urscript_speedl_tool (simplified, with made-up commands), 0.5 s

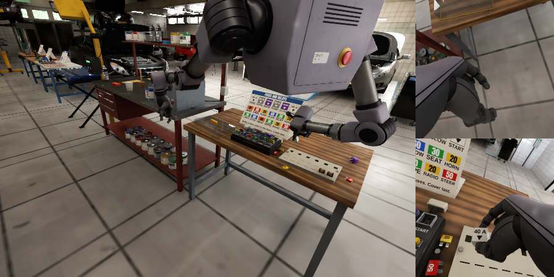R 541 501 1025, -13 97 21, 82 -1 57, 11, tips 14 29 124, 22 64 125, 5 44 63, -12 43 55, -28 40 51. L -226 414 1020, -11 82 -57, -37 -56 -74, 24, tips 15 -20 124, 23 -73 125, 5 -44 74, -11 -40 66, -27 -38 59. Base. Camera 631, 2 46 89, 100 -4 0

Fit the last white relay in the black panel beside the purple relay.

right: speedl(in_tool([0.213, 0.031, 0.104, 0.23, 0.77, 0.05]), a=5)
right: rq_move(255)
right: set_thumb([0.000, 0.000, 0.000])
right: set_index([0.000, 0.000, 0.000])
right: set_middle([0.000, 0.000, 0.000])
right: set_ring([0.000, 0.000, 0.000])
right: set_little([0.000, 0.000, 0.000])
left: speedl(in_tool([0.000, 0.000, 0.000, 0.00, 0.00, 0.00]), a=5)
left: rq_move(192)
left: set_thumb([0.000, 0.000, 0.000])
left: set_index([0.000, 0.000, 0.000])
left: set_middle([0.000, 0.000, 0.000])
left: set_ring([0.000, 0.000, 0.000])
left: set_little([0.000, 0.000, 0.000])
set_base([0.000, 0.000, 0.000])
